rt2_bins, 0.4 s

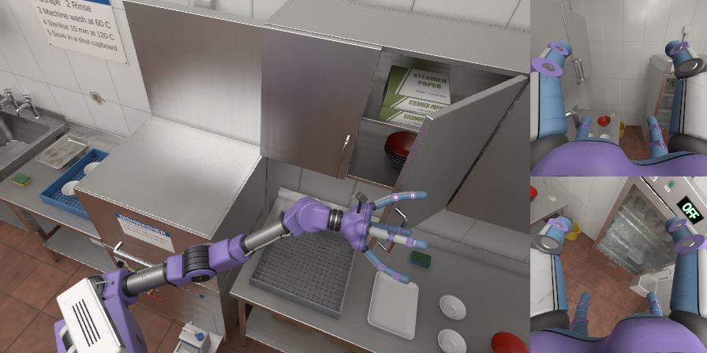R 465 -696 1533, 60 -62 -50, -77 -63 -15, 195, tips 0 -110 179, 109 0 179, 0 109 179, -109 0 179. L 837 -211 1705, 67 -74 8, -56 -44 70, 195, tips 0 110 179, 110 0 179, -1 -108 180, -110 0 179. Camera 250 -447 2427, 36 60 -72, 87 -49 3

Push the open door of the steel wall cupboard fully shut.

0 128 128 128 128 128 128 0 128 128 128 128 128 128 128 128 128 128 128 128 128 185 128 142 140 127 0 128 128 128 128 128 128 128 128 128 128 128 128
